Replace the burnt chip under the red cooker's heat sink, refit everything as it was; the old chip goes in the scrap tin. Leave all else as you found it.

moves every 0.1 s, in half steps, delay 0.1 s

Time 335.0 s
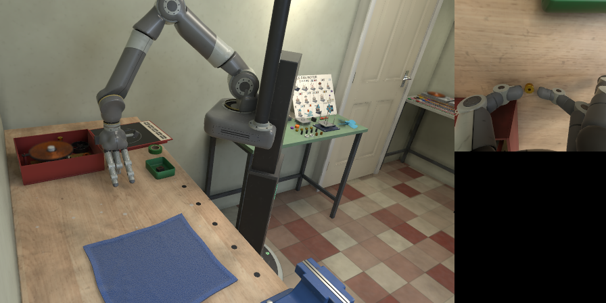C527 R410679537502600497555496417025t500475658i530625657m500523660r470624657e452530577

Rm500495500
Rt500506500m500495500
Rt500504500m500495500
Rm500495500
Rt500503500m500495500
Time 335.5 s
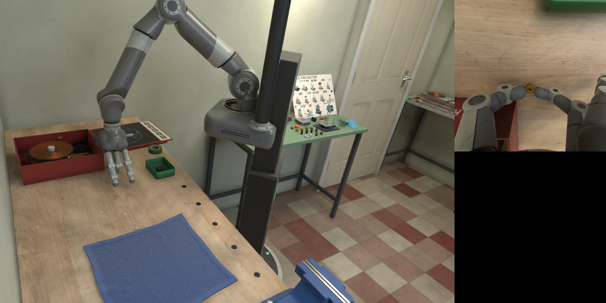C527 R410679537502600497555496417013t500481658i530625657m500517660r470624657e452530577

Rt500503500m500495500
Rt500500499i500499501m500498499
Rt500502497i500495504m500494496r500496503
Rt500504496i500493506m500491494r500493506
Rt500505497i500493506r500493506
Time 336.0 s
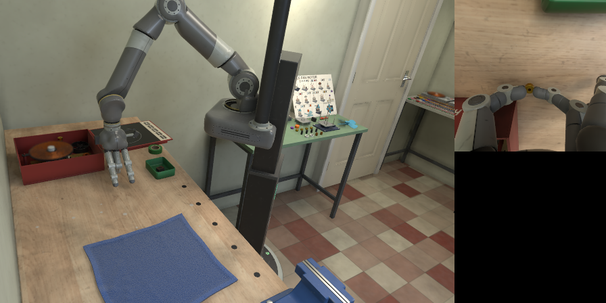C527 R410679537502600497555496417010t500481658i530622659m500514660r470622659e452530577

Rt500507497i500492506m500491495r500492506
Ri500492506r500492506
Ri500492506r500492506
Ri500492505r500492505
R500498500i500492505r500492505
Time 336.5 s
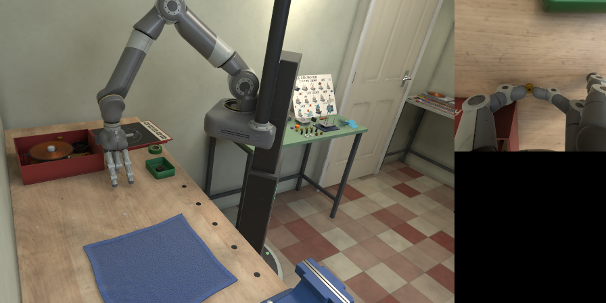C527 R410679537502600497555496417010t500481658i530612667m500514660r470612667e452530577

R500486500i500493504r500493504
R500470500i500493504m500491496r500492504
R502448501
R501432503i500495502r500494503
R496416501500498500500i500496502r500494502
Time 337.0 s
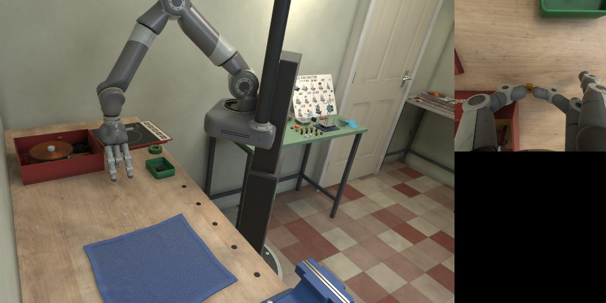C527 R410671537501600497555497417010t500481658i530601674m500515660r470600674e456526578

R486410497500494500500
R456424492501482498500i500496502m500490495r500497501
R428448487501468498500
R408476483501460498500
R402494481500456500500
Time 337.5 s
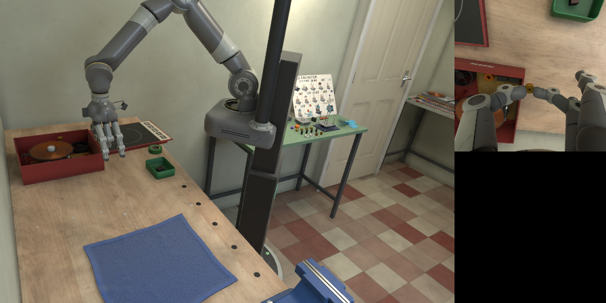C527 R399651535502600497569496428010t500481658i530595676m500515660r470595676e461520583

R400502483500456500500
R402504483500458500500
R416520484499462502500
R434538489499470502500
R462542493499484502500
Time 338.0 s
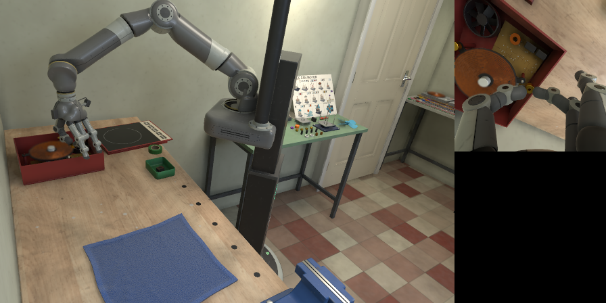C527 R374654531504600498591495460010t500481658i530595677m500515660r470594676e446538580

R486536497499494502500
R497520501
hold
hold
hold
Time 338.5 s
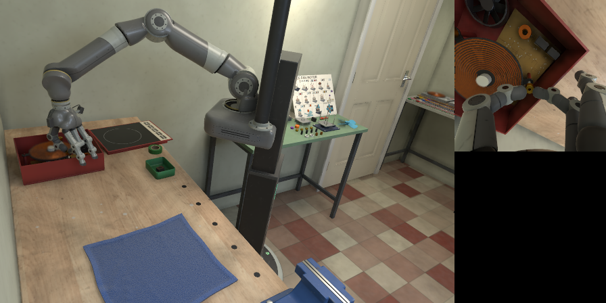C527 R370661530504600498593496465010t500481658i530595677m500515660r470594676e441546578

R502500501501500503500
R502502501503500503500
R503502499503500503500
R501502498501500503500
R500504500501500503500
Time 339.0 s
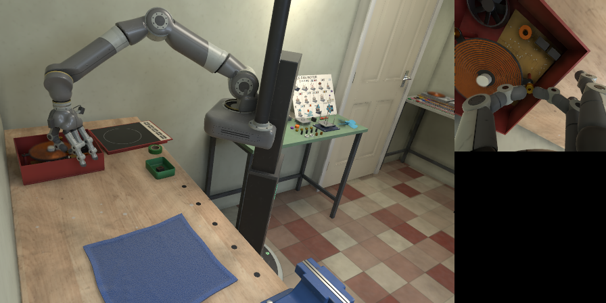C527 R370661530502600500593498464010t500481658i530595677m500515660r470594676e442545578

R502508501
R502512501
R502514501
R500508500
R500502500
